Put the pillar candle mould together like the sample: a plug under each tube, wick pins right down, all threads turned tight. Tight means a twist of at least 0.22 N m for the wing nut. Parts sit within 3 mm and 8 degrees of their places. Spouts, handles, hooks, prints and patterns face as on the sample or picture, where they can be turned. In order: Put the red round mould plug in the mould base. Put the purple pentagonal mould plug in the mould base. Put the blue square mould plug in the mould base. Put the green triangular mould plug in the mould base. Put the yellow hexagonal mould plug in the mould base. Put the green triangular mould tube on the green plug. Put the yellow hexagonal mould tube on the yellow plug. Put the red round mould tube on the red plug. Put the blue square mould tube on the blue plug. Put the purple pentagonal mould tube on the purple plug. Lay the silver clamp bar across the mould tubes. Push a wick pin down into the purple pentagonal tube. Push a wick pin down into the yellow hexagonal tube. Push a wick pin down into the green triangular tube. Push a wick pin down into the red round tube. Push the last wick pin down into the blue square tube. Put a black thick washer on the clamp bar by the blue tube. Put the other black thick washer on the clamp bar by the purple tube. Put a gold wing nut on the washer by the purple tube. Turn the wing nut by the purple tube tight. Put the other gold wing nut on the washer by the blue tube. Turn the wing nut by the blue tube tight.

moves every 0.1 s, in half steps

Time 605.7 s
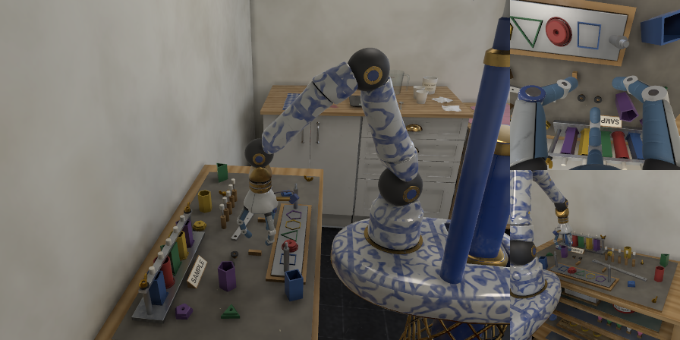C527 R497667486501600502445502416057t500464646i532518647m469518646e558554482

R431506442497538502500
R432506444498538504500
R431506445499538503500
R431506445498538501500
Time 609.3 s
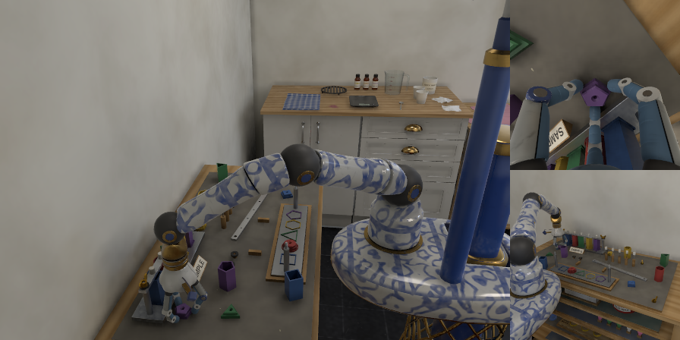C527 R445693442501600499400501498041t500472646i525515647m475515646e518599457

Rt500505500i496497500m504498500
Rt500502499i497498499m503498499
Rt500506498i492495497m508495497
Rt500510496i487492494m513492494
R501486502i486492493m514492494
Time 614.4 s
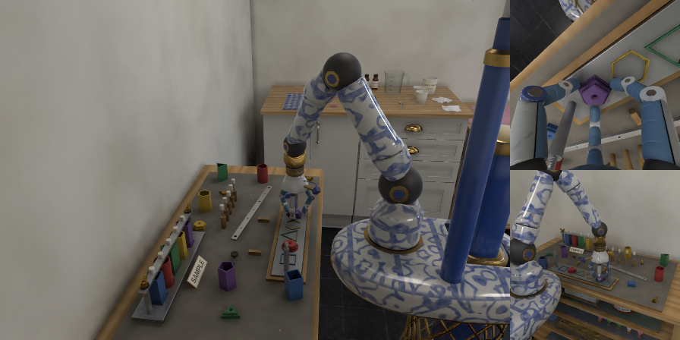C527 R525689547501600499404501474051t500466646i529517647m470517647e550560507

hold
R500476500
R501448502
R501420509
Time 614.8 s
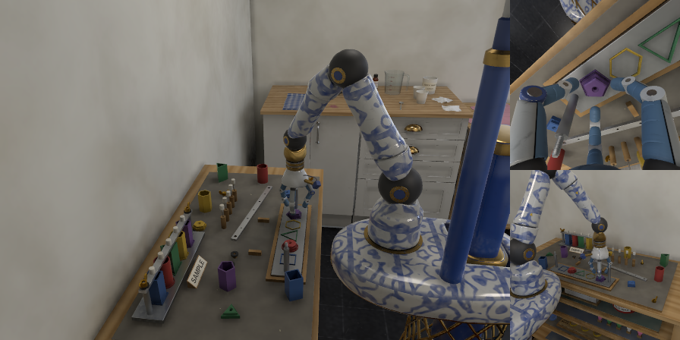C527 R525683547501600499403501474053t500466646i529517647m470517647e554557505

R498408523500502500500t500498500i502501500m498501500
R494414549
R493432576500504500500
R490466598500506500500
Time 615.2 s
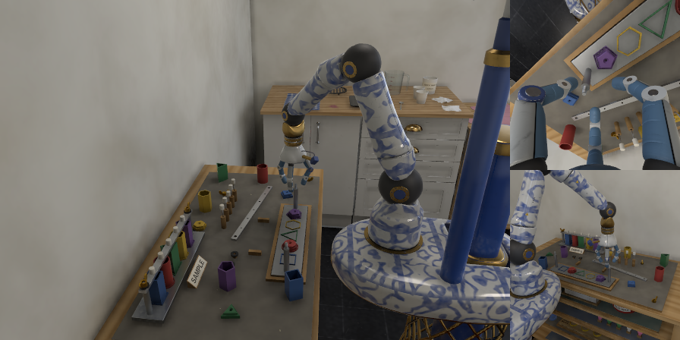C527 R524665559500600499403500476056t500464646i531518647m469518647e561554503

R489496608500506500500
R488518610500504500500
R490534605501504502500
R493558584501504502500e452554562
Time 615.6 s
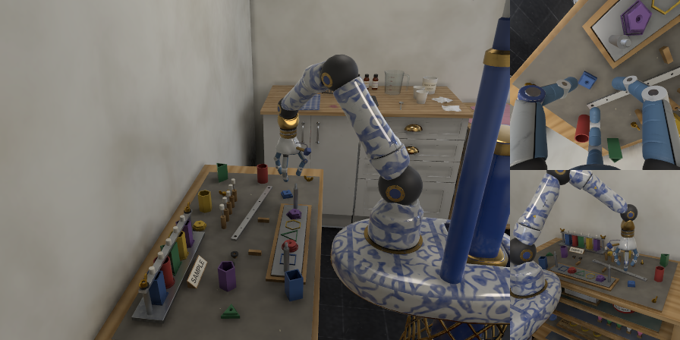C527 R522668579500600498402500479057t500464646i531518647m468518647e551563517

R494574561503504501500
R496570534
R499554513
R501530502
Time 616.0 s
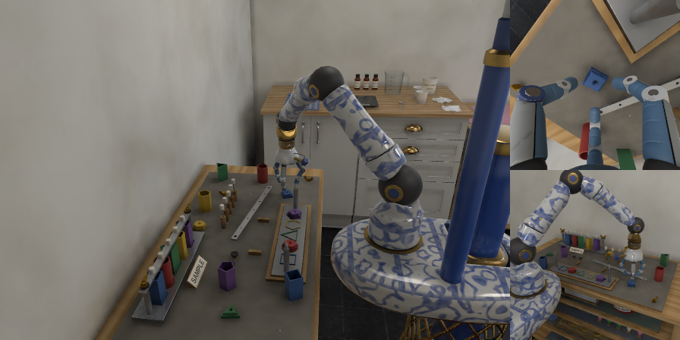C527 R521683587500600499402500481057t500464646i531518647m468518647e544572526

hold
hold
hold
R497514499
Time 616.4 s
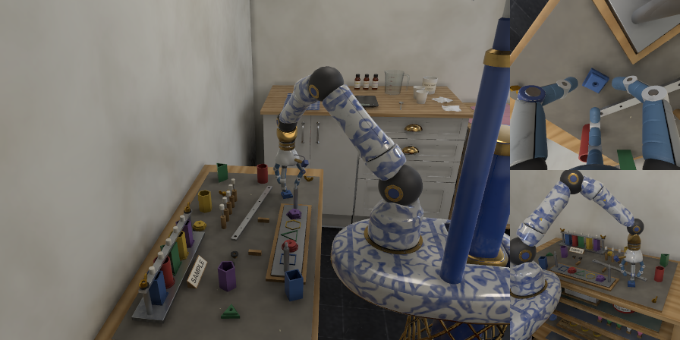C527 R521683587500600500402500481057t500464646i531518647m468518647e544572526

R497528499
R498536501
R500536500
R500530500
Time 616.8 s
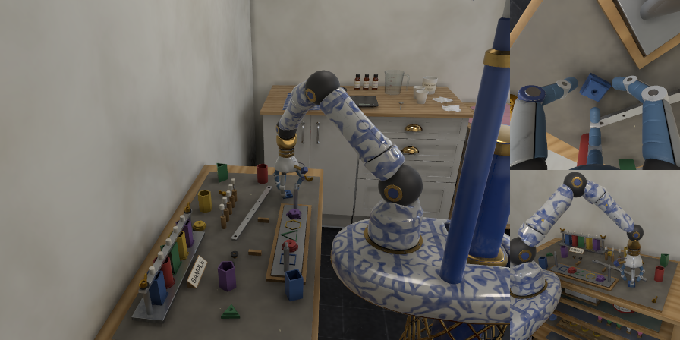C527 R521691587500600500402500481057t500464646i531518647m468518647e542575529

R500522500
R500512500
hold
hold
Rt500502500i498499500m503498500
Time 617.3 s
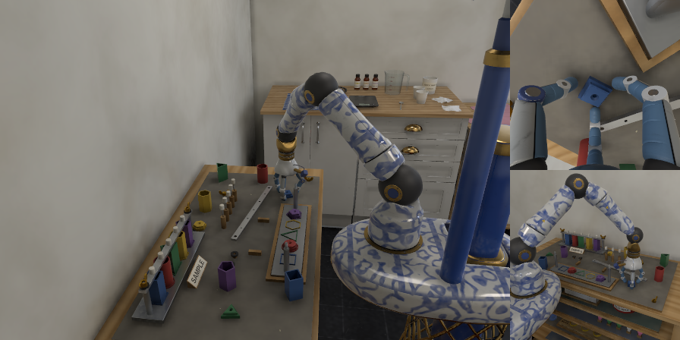C527 R521693587500600500402500481057t500464646i531518647m468518647e541577530

Rt500504500i496497500m505497500
Rt500504500
Rt500504500i496498500m505497500
Rt500504500i496498500m505497500
